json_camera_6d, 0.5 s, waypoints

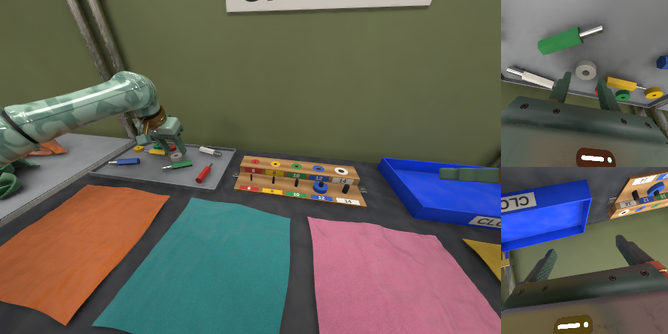R 409 16 297, -7 -1 100, -100 -5 -7, 110. L -253 -59 561, 7 56 82, -98 -11 16, 49. Base. Head 20 36. Camera 317, 0 -81 -58
{"right": {"position": [0.409, 0.016, 0.297], "rotation": [-0.050, 0.999, 0.002, -0.996, -0.050, -0.069], "gripper": 0.110}, "left": {"position": [-0.253, -0.059, 0.561], "rotation": [-0.178, 0.820, -0.545, -0.982, -0.108, 0.158], "gripper": 0.049}, "base": [0.000, 0.000, 0.000], "head": [0.351, 0.622]}

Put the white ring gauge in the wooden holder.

{"right": {"position": [0.409, 0.016, 0.298], "rotation": [-0.050, 0.999, 0.001, -0.996, -0.050, -0.069], "gripper": 0.110}, "left": {"position": [-0.254, -0.044, 0.568], "rotation": [-0.178, 0.818, -0.547, -0.981, -0.107, 0.159], "gripper": 0.049}, "base": [0.000, 0.000, 0.000], "head": [0.350, 0.623]}
